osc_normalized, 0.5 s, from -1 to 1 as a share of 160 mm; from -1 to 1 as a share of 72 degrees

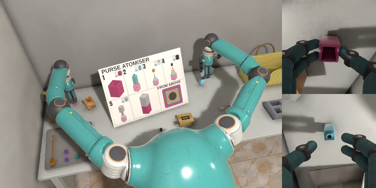R 565 -382 96, 1 0 -100, -100 4 -1, 40, tips 0 -29 145, 12 28 146, -12 28 146. L 662 393 39, 0 0 -100, 98 20 0, 28, tips 0 23 145, 12 -22 147, -12 -22 147. Base. Camera -322 236 1034, 66 -17 -73, -28 -96 -3

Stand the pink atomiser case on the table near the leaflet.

[0.000, 0.000, 0.000, 0.000, 0.000, 0.000, 0.36, 0.000, 0.000, 0.000, 0.000, 0.000, 0.000, 0.000, 0.000, 0.000, -0.082, -0.021, 0.117, 0.000, 0.000, 0.000, 0.80, 0.000, 0.000, 0.000, 0.000, 0.014, -0.003, 0.000, 0.014, -0.003, 0.000, 0.000, 0.000]
